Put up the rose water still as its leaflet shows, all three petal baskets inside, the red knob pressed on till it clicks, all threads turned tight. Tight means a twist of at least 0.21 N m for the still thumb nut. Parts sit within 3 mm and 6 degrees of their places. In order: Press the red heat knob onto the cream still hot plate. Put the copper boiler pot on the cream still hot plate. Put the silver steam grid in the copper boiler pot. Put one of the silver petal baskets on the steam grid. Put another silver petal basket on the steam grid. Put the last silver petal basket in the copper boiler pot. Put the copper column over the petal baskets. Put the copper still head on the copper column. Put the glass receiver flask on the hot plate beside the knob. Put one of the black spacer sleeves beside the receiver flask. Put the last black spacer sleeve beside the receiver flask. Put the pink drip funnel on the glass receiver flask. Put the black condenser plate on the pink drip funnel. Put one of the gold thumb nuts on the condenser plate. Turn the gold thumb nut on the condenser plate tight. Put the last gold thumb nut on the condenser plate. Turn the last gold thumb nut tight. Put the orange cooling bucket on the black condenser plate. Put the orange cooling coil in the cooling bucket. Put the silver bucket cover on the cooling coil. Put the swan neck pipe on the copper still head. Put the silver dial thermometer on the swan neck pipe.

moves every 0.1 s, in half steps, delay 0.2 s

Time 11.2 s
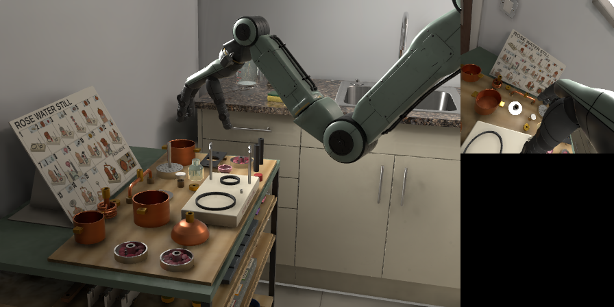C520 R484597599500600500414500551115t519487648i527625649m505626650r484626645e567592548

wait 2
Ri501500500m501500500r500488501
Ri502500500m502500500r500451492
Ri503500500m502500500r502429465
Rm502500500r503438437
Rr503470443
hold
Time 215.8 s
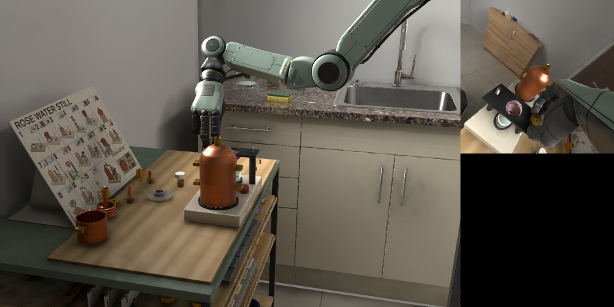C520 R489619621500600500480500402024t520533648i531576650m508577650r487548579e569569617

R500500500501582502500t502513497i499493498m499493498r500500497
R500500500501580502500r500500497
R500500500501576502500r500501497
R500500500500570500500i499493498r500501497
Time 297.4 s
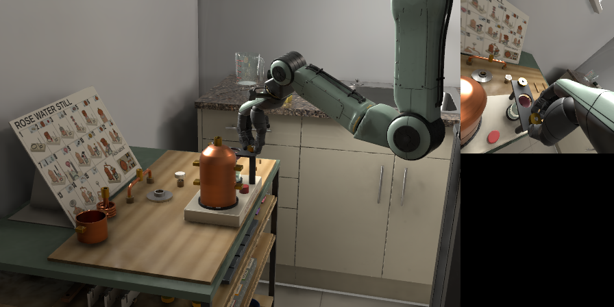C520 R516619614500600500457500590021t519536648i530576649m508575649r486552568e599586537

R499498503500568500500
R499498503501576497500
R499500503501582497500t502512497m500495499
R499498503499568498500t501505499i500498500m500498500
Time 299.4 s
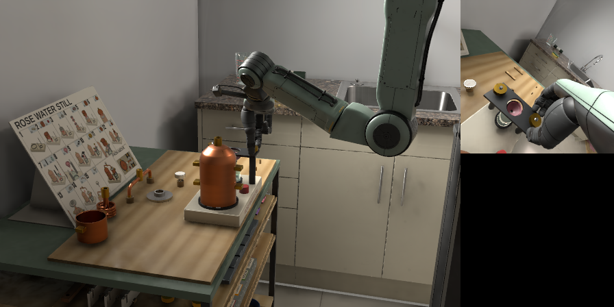C520 R516619614501600499508501600035t519528649i530583650m508583649r486548578e589587546

R498500501501434502500
R500500500501440502500
R500500500501444502500
R501500502501444502500
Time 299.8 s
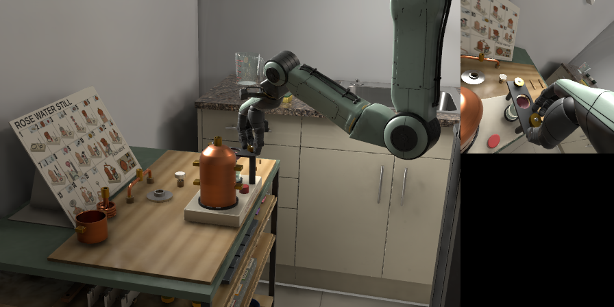C520 R516619614501600499462501593035t519528649i530583650m508583649r487548579e598586539

R501500502501444502500
R500500500500442500500
R500500500500442500500
R501500502500440500500
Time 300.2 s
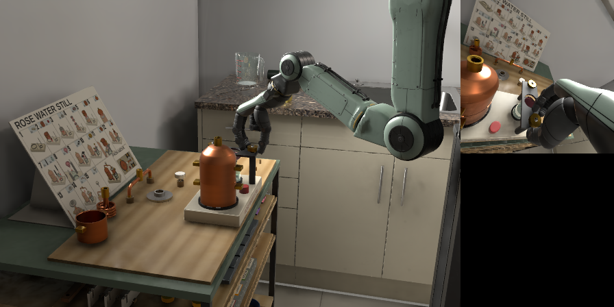C520 R516619614500600500423500564035t519528649i530583650m508583649r486548579e597586537

R503500501498436501500
R500500500498432501500
R500500500500426500500
R500500500499420498500t500502500
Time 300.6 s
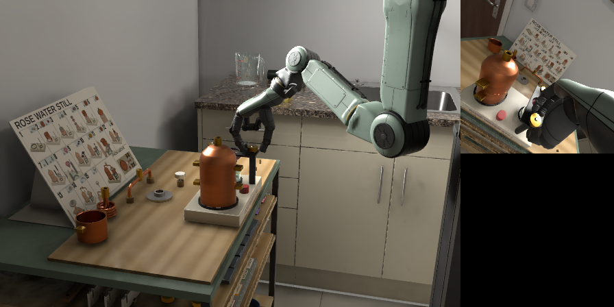C520 R516619614500600500402500522035t519528649i530583650m508583649r486548579e592587542

R500500500499412498500t500505500i500496500m501496500
R499500503499412498500t500505500
R499500503497432499500t500505500
R500500500497456499500t500504500i500496500m500496500
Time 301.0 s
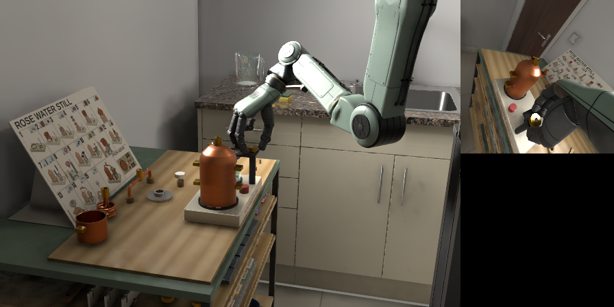C520 R516619614499600501408500460031t519531649i530581650m508581649r486548579e583586556

R501500497499480498500t500504500m500496500
R501500497499498498500t500500499i500501500m500501500
R499500498499514498500t500505499i500499500m499500500r500500499
R499500498499532498500t501510497i500497499m499498499r500500496
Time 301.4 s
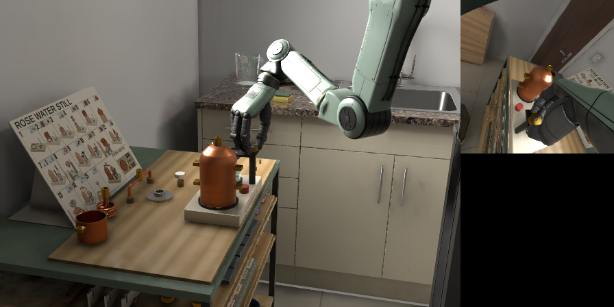C520 R516619614500600500423500436023t519534649i531577650m509577649r486548579e578584566

R500500500500560500500t501511498m500496499
R499500498500582500500t502512497i499496499r500500496
R500498496502588499500t503513497i499496499m500497499r500500497
R498498496503586501500i499495498r500500497
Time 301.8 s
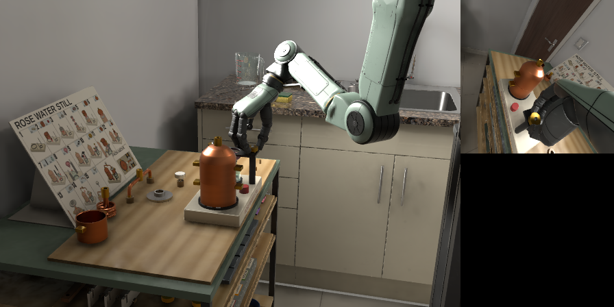C520 R516619614501600499406500465021t518536648i531577649m508576649r487548576e581586560

R498500496501578502500t504514496i499493498m500495498r500501497
R497498497501570502500r500501497
R497498499503566501500t505514496r500501497
R497498499503564501500r500501497
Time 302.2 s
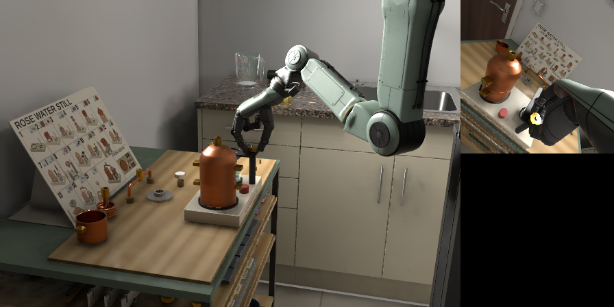C520 R516619614500600499403501526020t517537648i530577649m508575649r486549572e590587544

R497498497503560501500r500501497
R497498499502558499500r500501498
R497498499500558500500
R497498499501558502500
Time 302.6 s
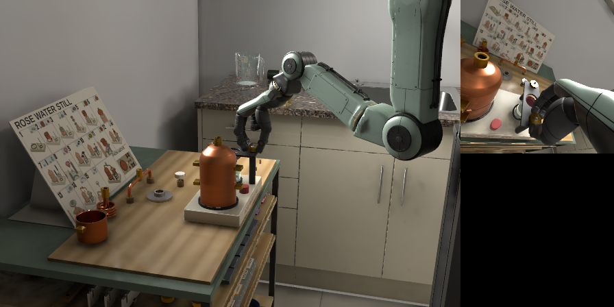C520 R517619614500600500426500567020t518537648i531577649m508575649r486550568e597586537

R498498501503558501500
R496498502502558499500
R496498502500562500500
R496498502500566500500
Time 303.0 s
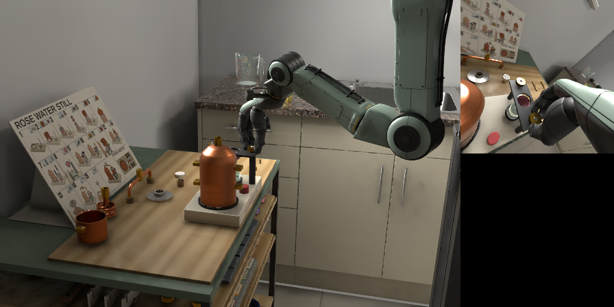C520 R517619614500600500456500590020t518537648i531577649m508575648r486551568e599586538

R496498502499572498500
R496498502501580497500
R497498503502578499500t503509498i499495499m499497499r500501500
R497498503500560500500t501502500i500499500m500499500r500501500
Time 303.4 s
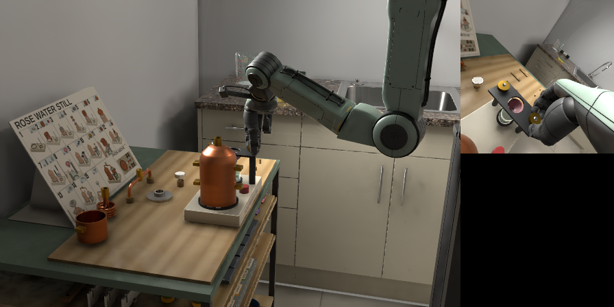C520 R516619614499600499512501599020t518537648i531577649m508575648r486551568e592587544

R499498503499538498500t501500500i500501500m500501500r500499500
R499498503499518498500t501500500i500501500r500499500
Rt501500500i500502500m500502500
R498498501500502500500t501500500i500502500
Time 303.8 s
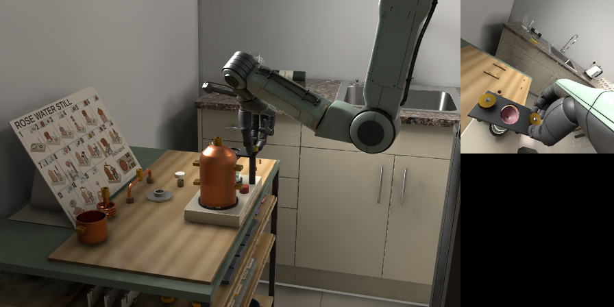C520 R516619614500600500549500587022t518535649i531577650m508575649r486551568e580586550

Rt501497499i500504500m500504500
Rt501497499m500504500
Rt501497499i500502500
R500500500500496500500t500498500m500502500r500499503
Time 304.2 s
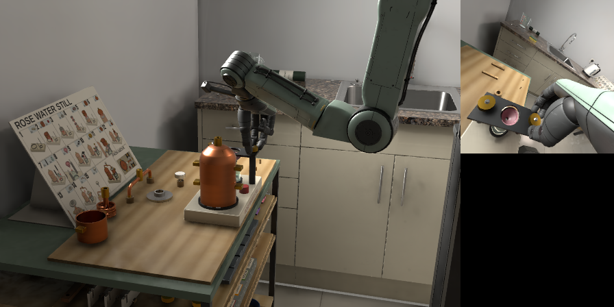C520 R516619614500600500550500587026t518533649i531580650m508577649r486550568e579586550

R500500500500482500500t501498501i500501500m500502501r500499506
R502500499500464500500m500502501r500498509
R502500499500440500500m500502501r500499507
R502500499500424500500r500499505
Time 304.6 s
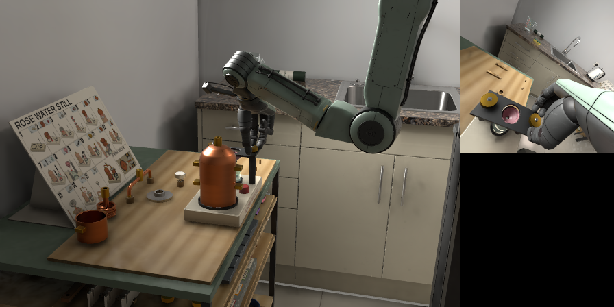C520 R516619614500600500541500591033t519530648i531582650m508581649r487549572e581587549

R502500499501424502500r500500503
R500500500501428502500
R500500500501432502500
R500498500501438502500
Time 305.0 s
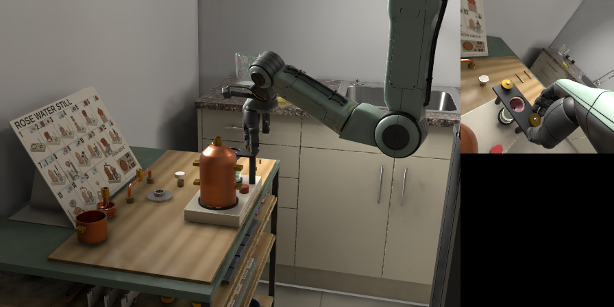C520 R516619614501600499495501600034t519529649i531583650m508583650r487548578e593587543

R500498500501442502500
R500500500501444502500
R501500502501444502500
R501500502501442502500
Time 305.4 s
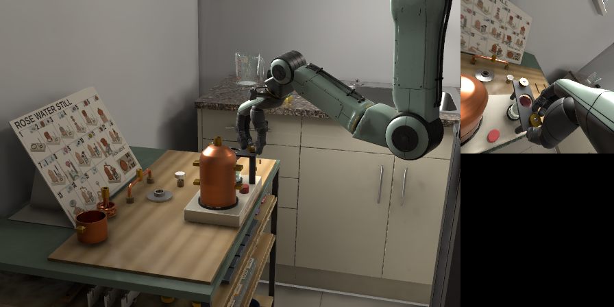C520 R516619614501600500444501583034t519529649i531583650m508583650r487548579e598586538

R500500500500442500500
R500500500500442500500
R500500500500438500500
R500500500498436501500
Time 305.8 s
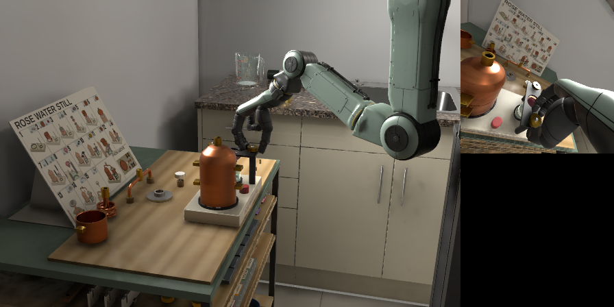C520 R516619614500600500417500556034t519529649i531583650m508583650r487548579e596586537

R501500502497430499500
R501500502499422498500
R500500500500416500500t500504500i500498500m500497500
R500500500499410498500t500505500i500496500m500495500
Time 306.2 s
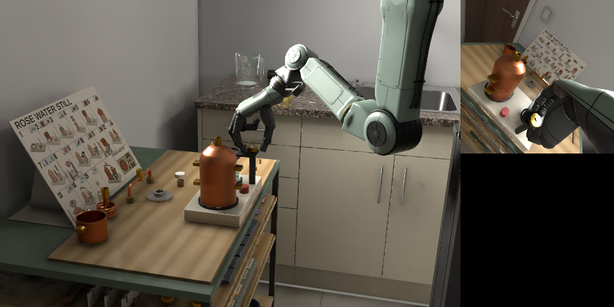C520 R516619614500600500400500502034t519529649i531583650m508583650r487548579e589587546

R501500502499420498500t500505500
R498500501497442499500t500505500i500496500m500495500
R500500500497466499500i500496500
Rt500501500i500501500m500499500
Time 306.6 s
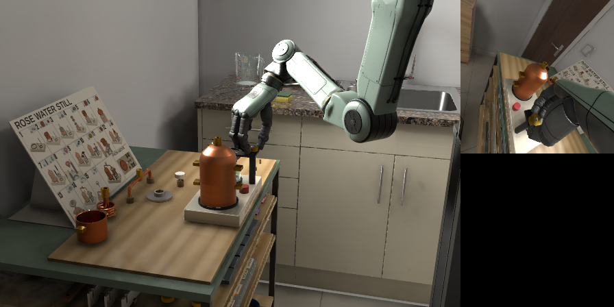C520 R516619614499600501414500448026t519533649i531579650m508579650r487548579e580585562

R499500498499506498500t500506498i500499500m500498499r500500499
R499500498499522498500t501512496i499496498m500495497r500500496
R499500498500542500500t500510497i499497499m500496498
R499500498500570500500t501511497i499497499m500496498r500500496
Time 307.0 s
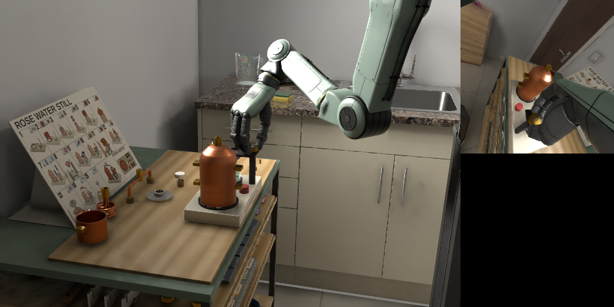C520 R516619614500600500420500439023t520535649i531578650m508577650r487548579e578584565

R499498498500586500500t502512497i500497499m500496499r500500497
R498498496502586499500t502513496i500496499m500495498r500500497
R499500498503584501500r500501497
R499498498503576501500t503514496i499495499m499494498r500501497
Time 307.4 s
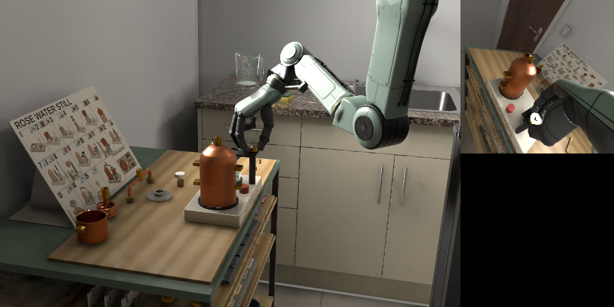C520 R516619614501600499401501488021t519536648i531577649m508576649r487548574e584586554

R499498498503570501500r500501497
R497498499501566502500
R497498499501562502500t503513497r500501497
R498498501502558499500
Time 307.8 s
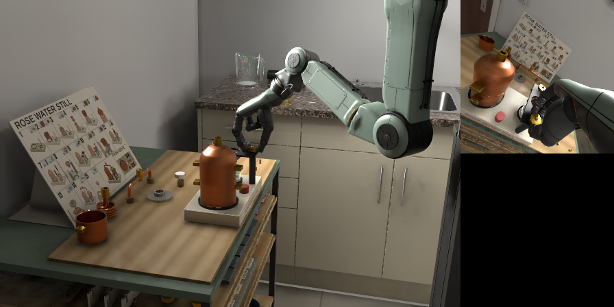C520 R516619614500600499409501542020t519537648i531576649m508575649r486550570e593587540

R498498501502558499500
R498498501502558499500r500502499
R498498501502558499500
R498498501501558502500
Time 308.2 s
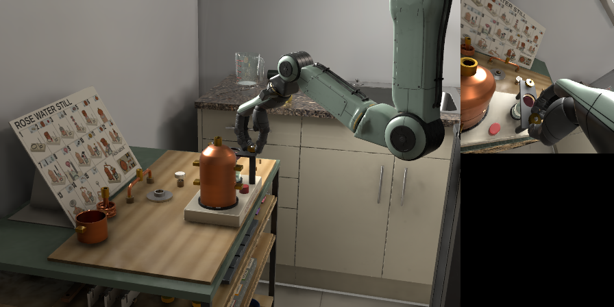C520 R516619614500600499437501577020t519536648i531576649m507575649r486550568e598586537

R498498501501560502500
R498498501500564500500
R499498503501568497500
R499498503501574497500
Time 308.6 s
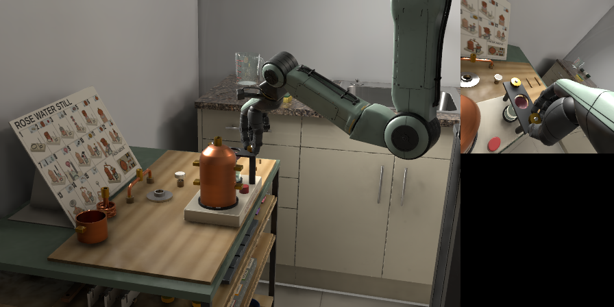C520 R516619614499600499477500597020t519537648i531576649m507575649r486552567e598586540

R499498503500582500500m500496499
R499498503500572500500t501506498i500498499m500498499
R499498503499552498500t500499500i500501500m500501500
R499498503499530498500
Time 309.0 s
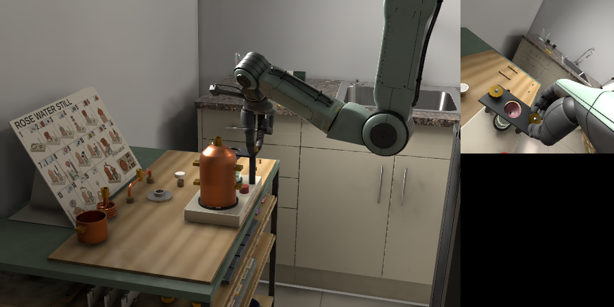C520 R516619614499600500533500595020t520536648i531576649m507575649r486552567e587587547

Ri500501500m500501500
Rt501500500i500501500m500501500
Rt501499500i500502500m500502500
Rt501496500i500505500m500504500
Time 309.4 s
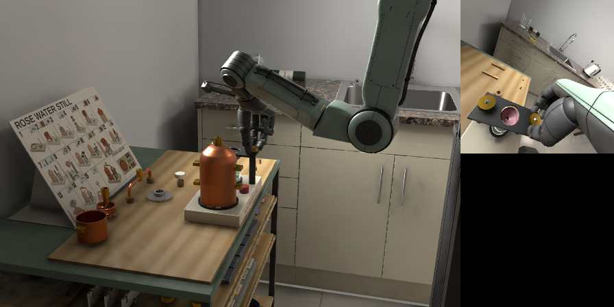C520 R516619614500600500550500587023t519534649i531578649m507576649r486552567e579586550

R500500500i500503500m500504500
Rt500497500r500499501
Ri500501501m500503501r500498506
R500500500500492500500r500496508
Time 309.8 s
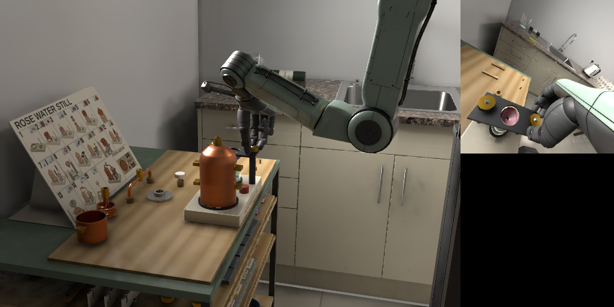C520 R516619614500600500550500587030t520531649i531581649m507580649r486552567e579586550

R500500500500478500500t500499500r500497508
R500500500500454500500i500501500m501501500r500499506
R502500499500430500500r500500505
R502500499501422502500
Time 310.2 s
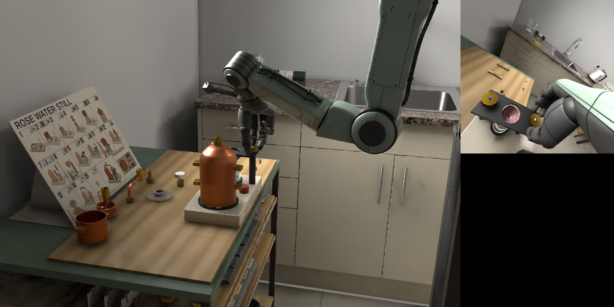C520 R516619614500600500543500590033t520530649i531582650m507582650r487548575e581587549

R502498499501426502500
R502498499501430502500
R500500500501434502500
R498500501501440502500
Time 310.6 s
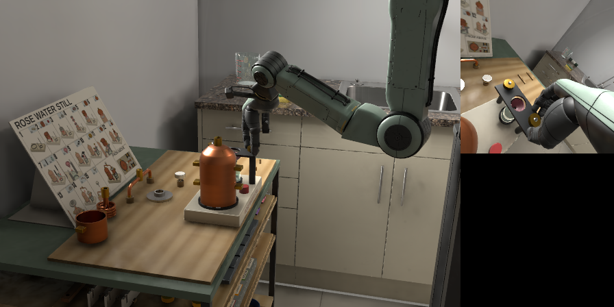C520 R516619614500600499483501599034t520529648i531583650m508583650r487548579e594587543

R500500500501442502500
R503500501501442502500
R501500502501444502500
R500500500500444500500
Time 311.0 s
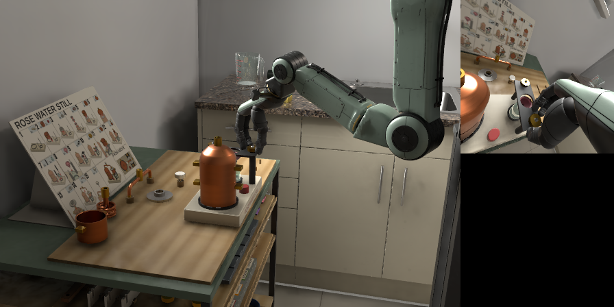C520 R516619614500600500440500580034t520529649i531583650m508583650r487548580e598586537

R500500500500442500500
R500500500500440500500
R500500500500438500500
R501500502500434500500
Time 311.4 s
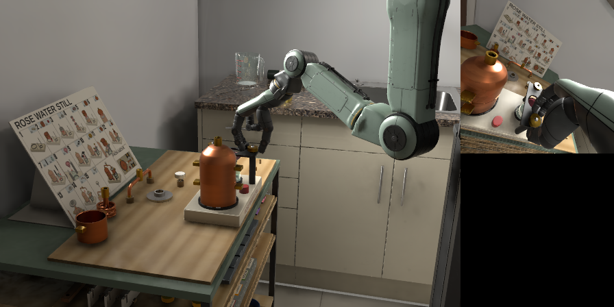C520 R516619614500600500412500547034t520529649i531583650m508583650r487548580e595586538

R501500502497428499500
R500500500497420499500t500501500i500499500m500499500
R500500500499414498500t500504500i500495500m500495500
R501500502499410498500t500505500
